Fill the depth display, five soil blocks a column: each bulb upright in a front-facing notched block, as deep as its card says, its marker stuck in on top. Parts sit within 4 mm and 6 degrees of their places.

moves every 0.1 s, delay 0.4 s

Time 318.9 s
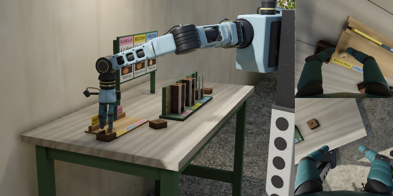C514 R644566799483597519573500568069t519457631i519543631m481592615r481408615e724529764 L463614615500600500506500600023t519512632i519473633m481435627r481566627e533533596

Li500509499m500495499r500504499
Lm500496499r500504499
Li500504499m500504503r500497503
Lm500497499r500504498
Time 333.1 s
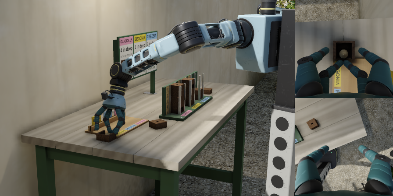C514 R644566799483597518573500568069t519457631i519543631m481592615r481408615e724529764 L465618605485595471412501548069t519542631i519458631m481491631r481507631e535531593

L500501499
L501501500
L501501500
hold
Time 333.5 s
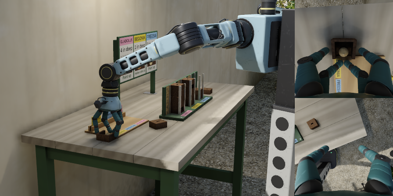C514 R644566799483597519573500568069t519457631i519543631m481592615r481408615e724529764 L464619605499600497412500548069t519542631i519458631m481491631r481508631e534533594

hold
hold
L502499500497500502500
L503498501492500504500
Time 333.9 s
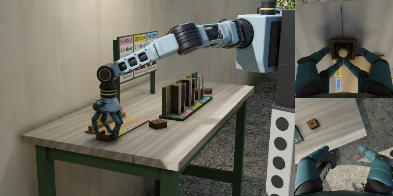C514 R644566799483597519573500568069t519457631i519543631m481592615r481408615e724529764 L464620605500600500412500548069t519542631i519458631m481491631r481508631e534533595

L504497503484500508500
L505496504477500512500
L504496505471500515500
L503496505468500517500
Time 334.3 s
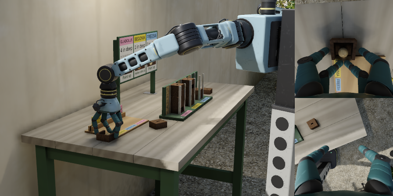C514 R644566799483597519573500568069t519457631i519543631m481592615r481408615e724529764 L464620605498600498412500548069t519542631i519458631m481492631r481508631e534533595

L502497505471500516500m500500501r500501501
L501498504476500514500
L500499501484500509500
L499500498491500505500
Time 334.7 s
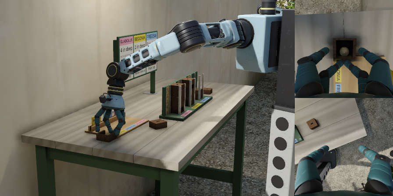C514 R644566799483597519573500568069t519457631i519543631m481592615r481408615e724529764 L465618606485594471412500548069t519542631i519458631m481492631r481508631e535531593

L498500495496500502500
L498501493m500499500
L498501493r500500499
L498501493m500498499
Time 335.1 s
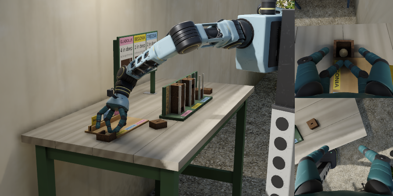C514 R644566799483597518573500568069t519457631i519543631m481592615r481408615e724529764 L465617606471580447412500548069t519542631i519458631m481492631r481508632e532532596

Lr500499499
Lm500497500
hold
hold
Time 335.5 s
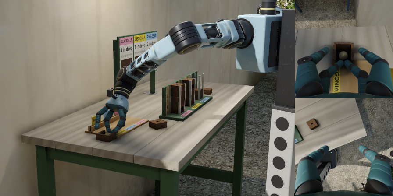C514 R644566799483597518573500568069t519457631i519543631m481592615r481408615e724529764 L464617605470579446412499548069t519542631i519458631m481493631r481508631e532532596

L501498500503500498500
L501497501506500496500m500501501r500501501e504500495
L501498501513500492500m500502501
L502499501519500489500m500502501
L502500499524500487500m500501500
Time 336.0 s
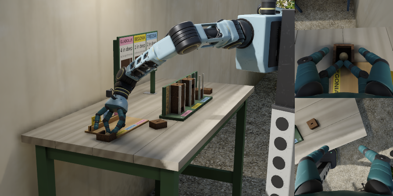C514 R644566799483597518573500568069t519457631i519543631m481592615r481408615e724529764 L464617604470579446412500548069t519542631i519458631m481491630r481507630e532532596

L501501499527500486500
L500502498528500486500
L499503498526500487500
L499503498521500490500
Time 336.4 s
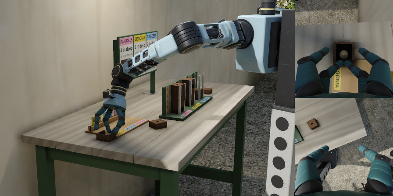C514 R644566799483597518573500568069t519457631i519543631m481592615r481408615e724529764 L465617605481591463412501548069t519542631i519458631m481492631r481509631e535531594

L499502499515500493500
L499501500
L500501500
L501501500501500500500
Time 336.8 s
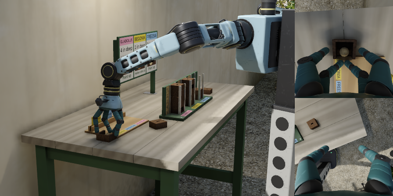C514 R644566799483597519573500568069t519457631i519543631m481592615r481408615e724529764 L465619605496599490412501548069t519542631i519458631m481492631r481509631e535532594

L502501499
hold
hold
hold
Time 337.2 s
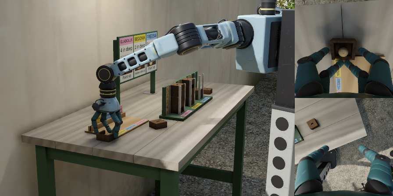C514 R644566799483597519573500568069t519457631i519543631m481592615r481408615e724529764 L464619605500600500412500548069t519542631i519458631m481492631r481509631e533533595

Lt500492500i500508500m500493500r500507500
Lt500490500i500510500m500494499
Lm500491501r500509501
Lm500489501r500510501
Lt500497500i500504500m500488502r500511501
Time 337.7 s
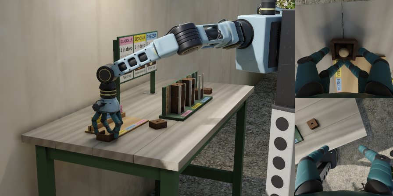C514 R644566799483597519573500568069t519457631i519543631m481592615r481408615e724529764 L464620605500600500412500548067t519541631i519459631m481491631r481510631e533533595

Lt500496500i500507500m500489501r500511501
Lt500495500i500509500m500489501r500512501
Lt500494499i500511499m500490500r500512501
Lt500493499i500512499m500489500r500512501
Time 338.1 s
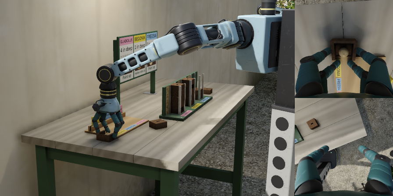C514 R644566799483597519573500568069t519457631i519543631m481592615r481408615e724529764 L464620605500600500412500548054t519534631i519465631m481482632r481518632e533533595

Lt500492498i500513498m500490499r500512500
hold
hold
L500500500t500499500i500503499m500494499r500506497
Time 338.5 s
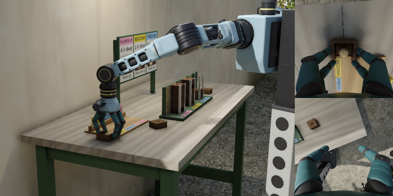C514 R644566799483597519573500568069t519457631i519543631m481592615r481408615e724529764 L464620605500600500412500548052t519534631i519466632m481470633r481530633e533533595

Lt500499501i500504498r500505497
Lt500498501i500505498r500505497
L501498500t500496501i500507498r500502500
L501493500t500494500i500508499r500500501
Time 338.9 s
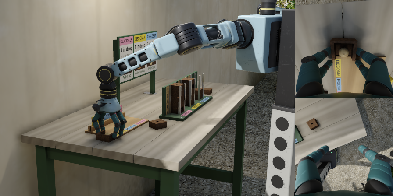C514 R644566799483597519573500568069t519457631i519543631m481592615r481408615e724529764 L464620605500600500412500548052t519533631i519466632m481461632r481540632e533533595

L502487501t500493499i500510499
L506478506500502500500
L511472513500504500500e513494488
L523469529500509500500t500499499i500502501e520494484
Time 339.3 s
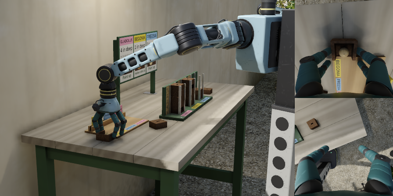C514 R644566799483597519573500568069t519457631i519543631m481592615r481408615e724529764 L464619605500600500412500548052t519534632i519466630m481457631r481544631e533533595

L534469544500514500500i500504501
L543470556500518500500t500498498i500506501
L546469561500519499500t500496498i500508501
L547469563500519499500t500495499i500510500
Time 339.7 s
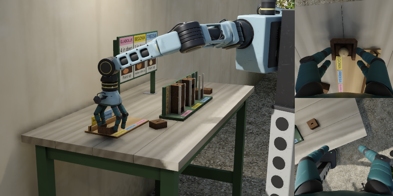C514 R644566799483597519573500568069t519457631i519543631m481592615r481408615e724529764 L466612608500600500414500551052t519533632i519466631m481457631r481543631e536531593

L548469564500520498500t500493500i500511499e503499498
L548469564501520498500e497502502
L548469564501520498500e489505507
L548470563500520499500e482506512
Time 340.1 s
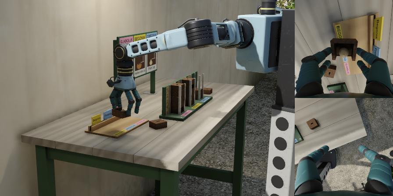C514 R644566799483597519573500568069t519457631i519543631m481592615r481408615e724529764 L482600629499600499428500569052t519534630i519466632m481457631r481543631e544528587

L548470563500520499500
L549473564500521499500
L549476565501521498500
L550481567501521498500
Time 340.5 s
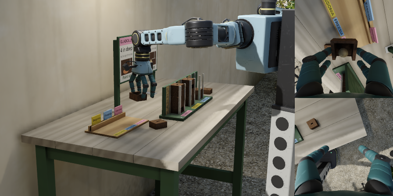C514 R644566799483597519573500568069t519457631i519543631m481592615r481408615e724529764 L499589651499600499446500584052t519534631i519466632m481457631r481543631e542529588

L550486567501521498500
L552492568500521499500
L552496568500522499500e460511578
L553499569500522499500e467509585
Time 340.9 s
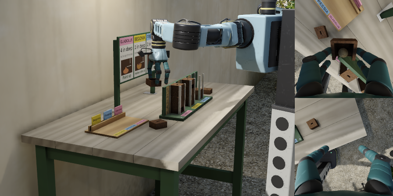C514 R644566799483597519573500568069t519457631i519543631m481592615r481408615e724529764 L513581671499600499465501594052t519534631i519466632m481457631r481543631e533530595

L552499568501522499500e478506589
L552500568501521499500e488505590
L552499568501521499500
L553500568501521499500
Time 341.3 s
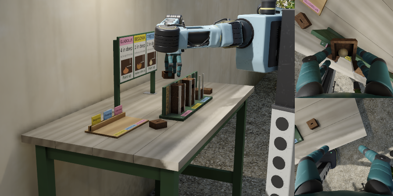C514 R644566799483597519573500568069t519457631i519543631m481592615r481408615e724529764 L531579694499600498490502599052t519534631i519466632m481457631r481543631e518535617

L552500566501521499500
L547500560501519499500
L541501551501517500500
L530500537502513500500
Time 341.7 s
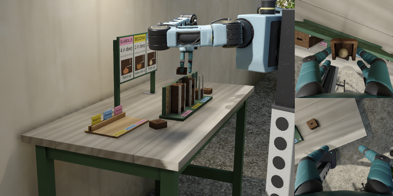C514 R644566799483597519573500568069t519457631i519543631m481592615r481408615e724528764 L550578721499600498519502598052t519534631i519466632m481457631r481543631e513536657

L520501524502509500500
L510505512
L505510504
L502510500
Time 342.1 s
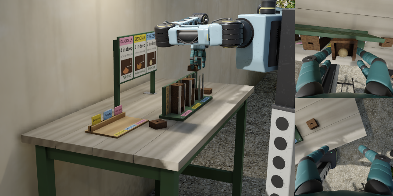C514 R644566800483597518573500568069t519457631i519543631m481592615r481408615e724528764 L565579740499600497539503592052t519534631i519466632m481457631r481543631e522536679

L501508499
L500505499
L500503499
hold
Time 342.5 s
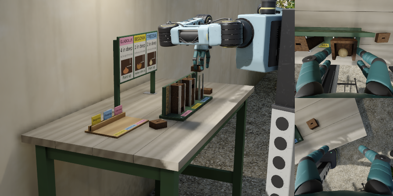C514 R644566799483597518573500568069t519457631i519543631m481592615r481408615e724528764 L568581743499600498542502591052t519534631i519466632m481457631r481543631e524537683

hold
hold
hold
L500500498
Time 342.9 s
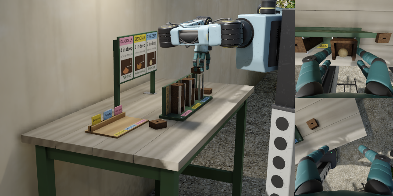C514 R644566799483597518573500568069t519457631i519543631m481592615r481408615e724528764 L568583743499600499542502591052t519534631i519466632m481457631r481543631e524538682

L499500497
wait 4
L500499499498500497500
L499499499496500494500
L499500498495500493500
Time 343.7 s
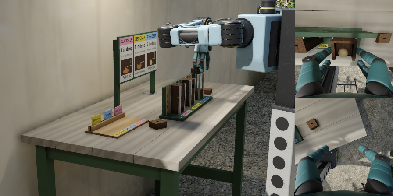C514 R644566799483597518573500568069t519457631i519543631m481592615r481408615e724528764 L567583743499600499542501591052t519534631i519466632m481457631r481543631e523538682

L499502498496500494500
L499504499
L498505499500500500500
L499506499501500503500
L501506498502500505500
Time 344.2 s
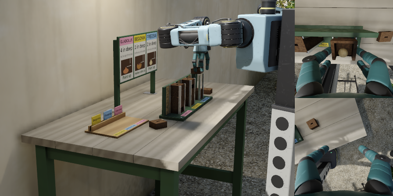C514 R644566799483597518573500568069t519457631i519543631m481592615r481408615e724528764 L567583743505600494542503591052t519534631i519466632m481457631r481543631e523539682

L502506498503500505500
L501506498503500505500
Lt500498501i500501498
Lt500497501i500499498
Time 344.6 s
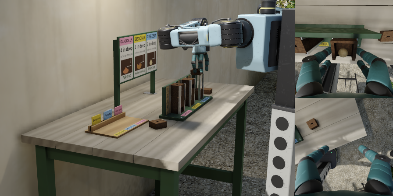C514 R644566799483597518573500568069t519457631i519543631m481592615r481408615e724528764 L567585743506600494542504591052t519534631i519466632m481457631r481543631e524539682

Lt500495501i500498498
Lt500493500i500500498
Lt500492498i500503498
L500501498t500492497i500506499
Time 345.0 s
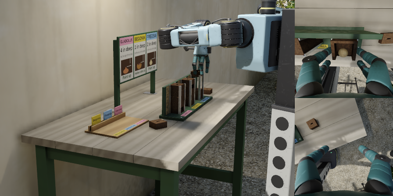C514 R644566799483597518573500568069t519457631i519543631m481592615r481408615e724528764 L567587743500600497542503591053t519535631i519466632m481457631r481543631e524540682

L500506497500500501500t500493496i500509500
L500512497i500508501
L499519497500500502500t500494498i500507502
L499523497500500502500t500494500i500506502
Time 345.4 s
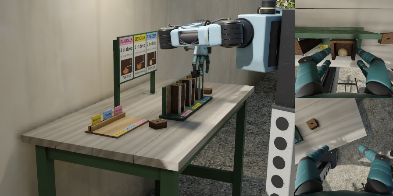C514 R644566799483597518573500568069t519457631i519543631m481592615r481408615e724528764 L567587743500600497542503591052t519532631i519464630m481457631r481543631e524540682

L499525497500500503500t500493502i500507502
L499526497500500503500
L499525497
L499523496500500502500
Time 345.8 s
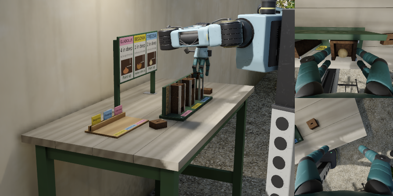C514 R644566799483597518573500568069t519457631i519543631m481592615r481408615e724528764 L567591743498600497543504590052t519533629i519465631m481457631r481543631e524541682

L499518496
L499513497
L499507497
hold
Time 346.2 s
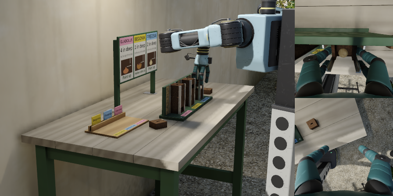C514 R644566799483597518573500568069t519457631i519543631m481592615r481408615e724528764 L567601743495600497543505590052t519534632i519466633m481457631r481543631e525545682

hold
hold
Lt500504500i500496500
Lt500518498i500485499
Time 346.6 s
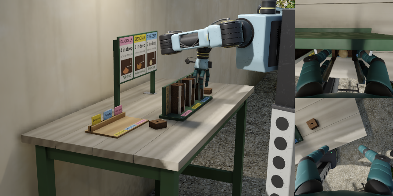C514 R644566799483597518573500568069t519457631i519543631m481592615r481408615e724528764 L567604743494600497543505590052t519534632i519466633m481457631r481543631e525546682

L499501497500500500500t500524497i500485499
Lt500520497i500489499
Lt500501500i500499499
Lt500490501i500503499
Lt500487502
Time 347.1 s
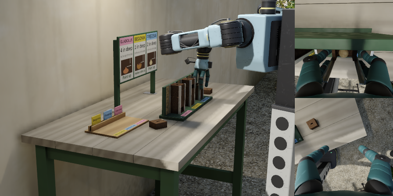C514 R644566799483597518573500568069t519457631i519543631m481592615r481408615e724528764 L567604742494600497543505590061t519540632i519463633m481457631r481543631e525546682

Li500502499
Lt500496500i500501499
Lt500498500
hold
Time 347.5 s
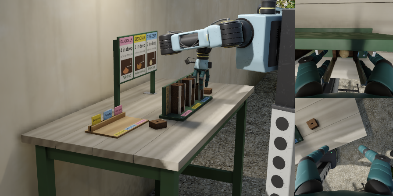C514 R644566799483597518573500568069t519457631i519543631m481592615r481408615e724528764 L567604742494600497543505590078t519549631i519455632m481457631r481543631e525546682

hold
L506499496
L512498493
L520497490
L525497488501500501500
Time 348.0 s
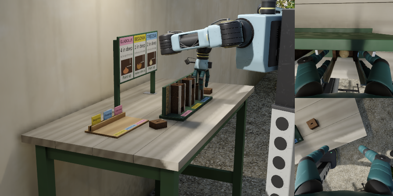C514 R644566799483597518573500568069t519457631i519543631m481592615r481408615e724528764 L567604742494600497543505590070t519543631i519457631m481457631r481543631e525546682

L526499493504500507500
L523501500508500514500
L518504510513500523500
L515505516517500528500
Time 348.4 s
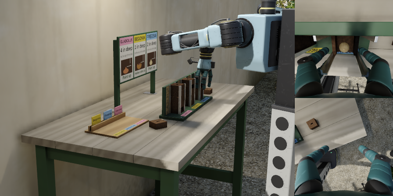C514 R644566799483597518573500568069t519457631i519543631m481592615r481408615e724528764 L572604740494600497543505590070t519543631i519457631m481457631r481543631e525546683

L510505516516501526500
L505503514513501520500
L498503509508501512500
L493502505
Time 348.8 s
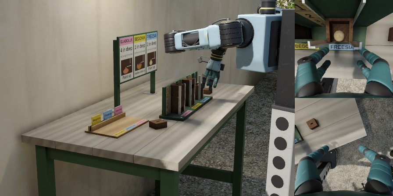C514 R644566799483597518573500568069t519457631i519543631m481592615r481408615e724528764 L579604741476597507542504591070t519543631i519457631m481457631r481543631e530546689

L493502502
hold
L499501500
hold
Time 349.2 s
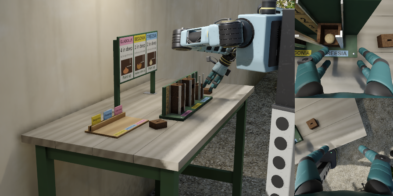C514 R644566799483597518573500568069t519457631i519543631m481592615r481408615e724528764 L579606747455587521542500591070t519543631i519457631m481457631r481543631e539543698

hold
L500500498
hold
hold
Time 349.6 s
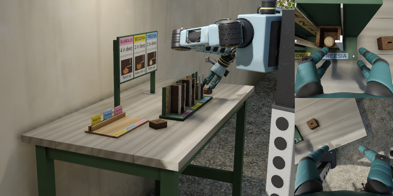C514 R644566799483597518573500568069t519457631i519543631m481592615r481408615e724528764 L578606747454586521542500591070t519543631i519457631m481457631r481543631e539543698

hold
L499499500500499500500
L497500502
L495500503
L495500503
L495500502
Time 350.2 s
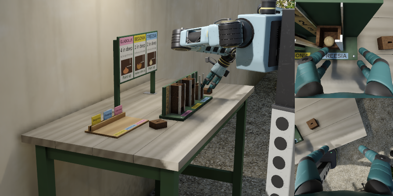C514 R644566799483597518573500568069t519457631i519543631m481592615r481408615e724528764 L578607747454586521542500591070t519543631i519457631m481457631r481543631e539543698

L496500502
L497500501
Li500501500
Li500502500
